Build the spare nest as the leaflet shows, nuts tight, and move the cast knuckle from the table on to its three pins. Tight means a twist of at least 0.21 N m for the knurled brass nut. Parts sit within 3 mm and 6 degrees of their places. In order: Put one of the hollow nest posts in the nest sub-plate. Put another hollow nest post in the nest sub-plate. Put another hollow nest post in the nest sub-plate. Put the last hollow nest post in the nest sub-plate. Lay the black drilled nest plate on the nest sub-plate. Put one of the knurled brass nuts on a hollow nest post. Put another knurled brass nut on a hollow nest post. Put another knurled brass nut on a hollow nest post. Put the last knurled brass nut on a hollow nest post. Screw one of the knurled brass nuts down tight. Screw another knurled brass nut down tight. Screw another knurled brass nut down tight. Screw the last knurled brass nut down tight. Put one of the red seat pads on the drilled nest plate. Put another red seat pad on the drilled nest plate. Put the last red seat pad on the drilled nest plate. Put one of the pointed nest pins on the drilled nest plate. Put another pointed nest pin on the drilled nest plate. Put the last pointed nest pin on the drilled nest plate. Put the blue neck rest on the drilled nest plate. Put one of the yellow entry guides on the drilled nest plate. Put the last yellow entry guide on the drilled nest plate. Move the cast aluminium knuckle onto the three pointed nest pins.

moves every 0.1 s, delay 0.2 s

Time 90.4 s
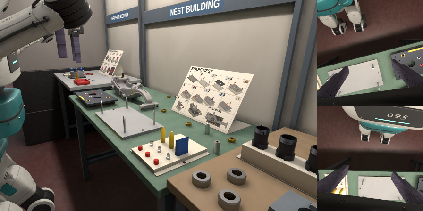C517 R414505444500600500455500589128e449472386 L400516513500600500455500589128e343480550

hold
L501500500
L504500501500500498500
L510501502501500496500
L516501505502500494500
L523500507502501491500
L530499509503501488500e499499500
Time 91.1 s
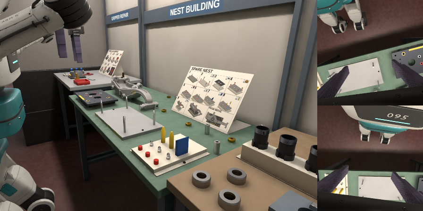C517 R414505444500600500455500589128e449472386 L403516514504600501455501589128e343481550

L536497513505501486500e498498500
L542494516507502484500e500499500
L547490519508503481500e501501500
L550485523510504479500e500501500
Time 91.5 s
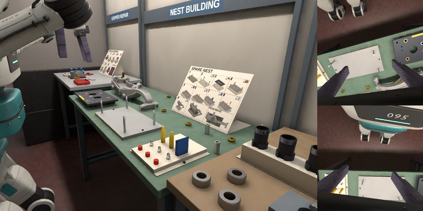C517 R414505444500600500455500589128e449472386 L417515519522597506457504590128e344480550

L552479526513505478500e500501500
L554472528516506476500e501501500
L555464530519507475500e500502501
L552456530523509475500e500501500
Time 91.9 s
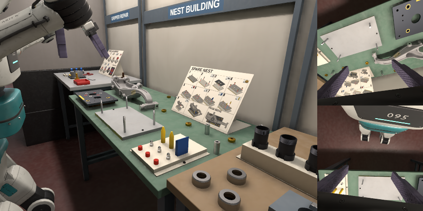C517 R414505444500600500455500589128e449472386 L439507529551584519464500593128e344481550

L548448527527510476500e500501500
L544441523530511476500e501501500
L539436516533511477500e500502501
L532434508536511478500e501503501
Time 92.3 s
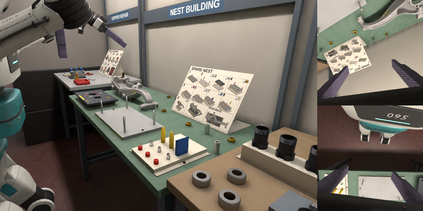C517 R414505444500600500455500589128e449472386 L460488541579551534474477594128e345481550

L525434499540512480500e500503501
L519437490542512482500e499502501
L514444483542512484500e497501501
L509456475543513486500e495499501
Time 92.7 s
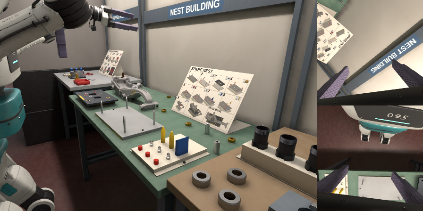C517 R414505444500600500455500589128e449472386 L474460543594505534476437574128e346481550

L505472468544514489500e493500502
L503488464545514493500e493501502
L501504463545513497500e494502502
L500521464543512500500e496500501
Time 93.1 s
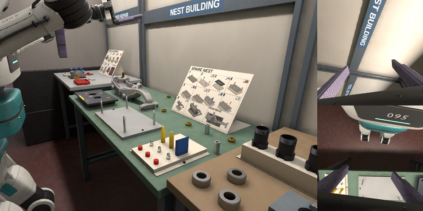C517 R414505444500600500455500589128e449472386 L477443532596473507473407526128e343480550

L499535468542511503500
L497546475541511506500
L495554484539510508500
L494559493536509510500
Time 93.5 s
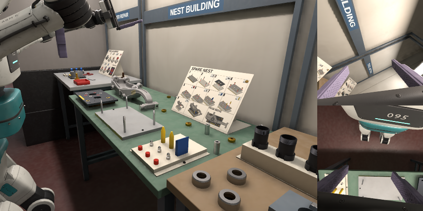C517 R414505444500600500455500589128e449472386 L477454517595482474474409468128e341480551

L492561500533508511500e496498500
L489560507530507512500e497501501
L488557513527506513500e497501501
L487547517519504512500e497499500
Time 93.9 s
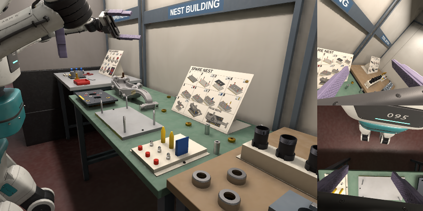C517 R414505444500600500455500589128e449472386 L473483515590519460480437425128e339480551

L488526517502499511500e494498500
L491507515487495509500e492497500
L493498512483494506500
L495497509486494505500
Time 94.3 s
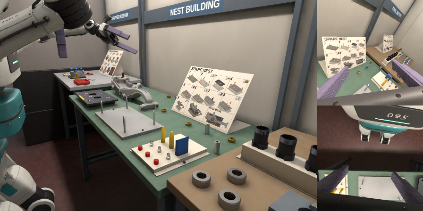C517 R414505444500600500455500589128e449472386 L469496522585536462488443419128e336480551

L496498506491496504500
L498499502495498502500
L500500501
hold
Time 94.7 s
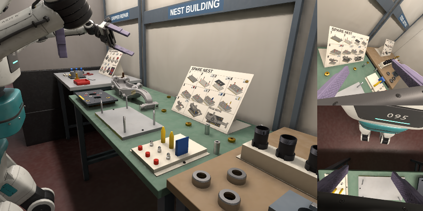C517 R414505444500600500455500589128e449472386 L467495525586534462497429430128e334480552

hold
R501500499500502500500 L497501499501501501500
R509501497502510499500e499491483 L485505499505504506500
R518502494504520498500e496482465 L470511499510508513500
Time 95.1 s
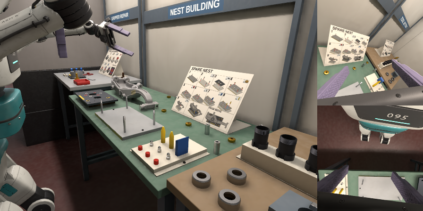C517 R414505444500600500455500590128e449472386 L467496525586534462498428431128e334480552

R524501491506529497500e491475454 L460514499516508520500
R528501490507535496500e485473452 L456517501521505523500
R528502489508536496500e487481459 L454517504525499522500
R526502490508536496500e492492469 L454517507527492519500e485478489
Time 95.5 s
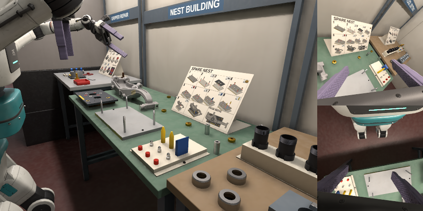C517 R423505441505600506488495599128e445462369 L453500525572559463505442419128e330472549

R525501492509536496500 L457514509528485513500e484489494
R524501493510536497500 L461511511527481507500e486495497
R522501492511535498500 L467506509523482502500e490499499
R522501492511535499500 L474504506517486499500e495504501
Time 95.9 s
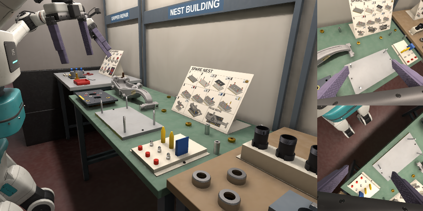C517 R435506436517598514547479586128e442460356 L432508529557582507532486406128e323466546

R524501492511535499500 L485503504509492499500e499504502
R526502491512535499500
R527502490513535499500
R527502489514534500500
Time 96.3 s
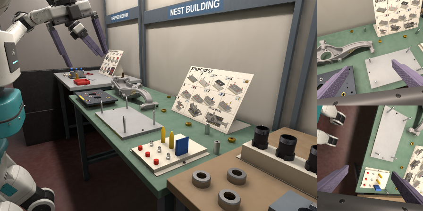C517 R446507433527594519583467545128e440461348 L425509531556578528545500410128e321467546

R526501490516533501500
R524501491516533501500
R523501491516534501500
R524501491516533501500
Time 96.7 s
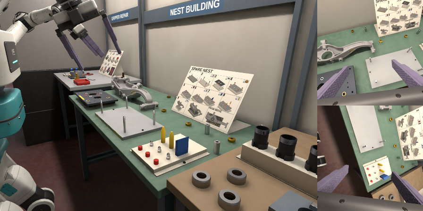C517 R456508429536590524593463497128e439464339 L425509531555579527544500410128e321467546

R526501491518532502500
R527501489520532503500
R529501488520531503500
R531502487519530503500
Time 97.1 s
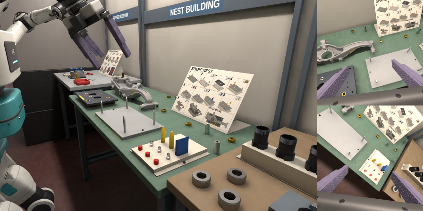C517 R467508425546585526579474445128e438469333 L425509531555579527544500410128e321467546

R528502489517525502500
R521501491513519501500
R511500495506510501500
R504500499502503500500
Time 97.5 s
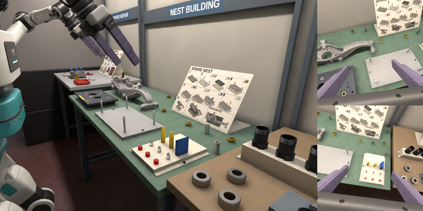C517 R479509420554580528550497414128e438474328 L425509531555579527544500410128e321467546

hold
hold
B501500501
B505500510
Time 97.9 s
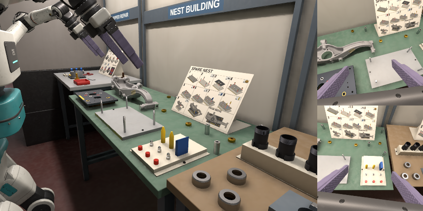C517 R481509419555579528545500411128e438475328 L425509531555579527544500410128e321467546

B512500527
L500501501500499500500 B520501545
R501500503 L500501502 B525501556
B527502560
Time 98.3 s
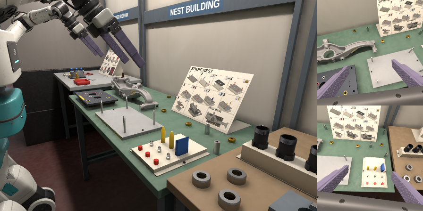C517 R484509428553579531550500413128e449475337 L422508536554579531549500413128e316467547

L499500501 B526501558
B522501548
B514501532
R500500498 L501499498 B507500514
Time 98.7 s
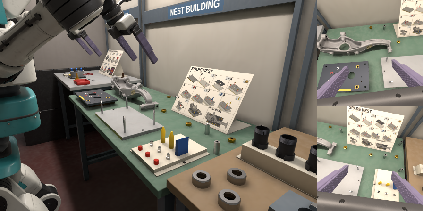C517 R490509460547579540564500423128e471474363 L409509555547579540564500423128e304467546

R499499497 B510500504
L501499498 B523500505
B539500509
B549501513
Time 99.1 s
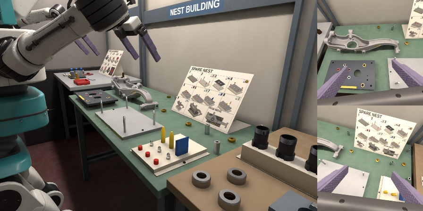C517 R492508468546579542568500426128e477475370 L407508560546578542568500426128e305467549

B550501513
B542500511
B527500507
R499499498 B512500501
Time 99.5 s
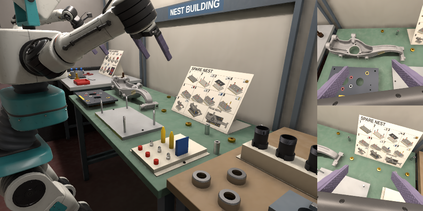C517 R507509489543579543570500429128e494475389 L419509578544579543571500429128e316467561

B510500488
B521499470
R503502500 L503501501 B535499454
L505503502500501501500 B542498447
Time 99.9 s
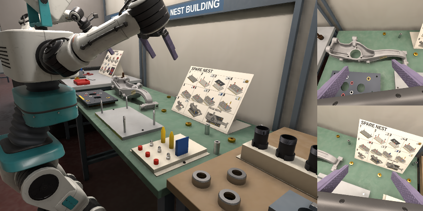C517 R512508488546578542568500427128e497475389 L428508580546578542568500427128e325467568

R501501500 B541498449
B532499460
B517500478
R498499500
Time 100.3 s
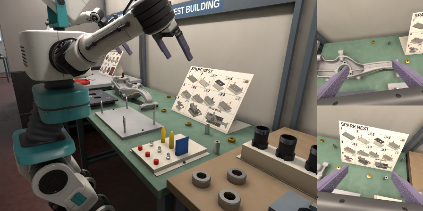C517 R530509480550579535557500418128e499475383 L458509583551579535557500418128e356467585

R497498500 L496498500
L498499500
hold
hold
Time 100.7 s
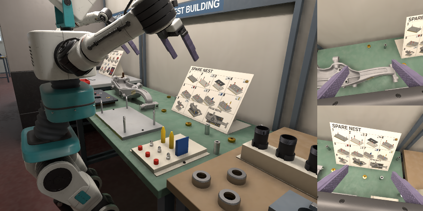C517 R531509478551579534556500417128e499475383 L462508582552579534555500416128e358467586

R500500500
hold
hold
R507500486500502501460
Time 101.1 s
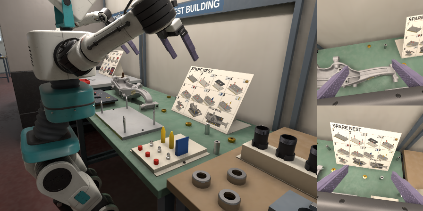C517 R531509478551579534555500417128e499475383 L462509583552579534555500416128e358467586

R515501472499505503460
R521502460499508504460
R523503455499509505460
R524506453499509505460
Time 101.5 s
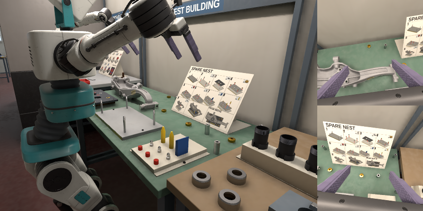C517 R537509468550581530550501413094e498479377 L462509583552579534555500416128e358467586

R524511454498510506474
R523517455498511506500
R522522457498512506500e491512486
R520528459498512506500
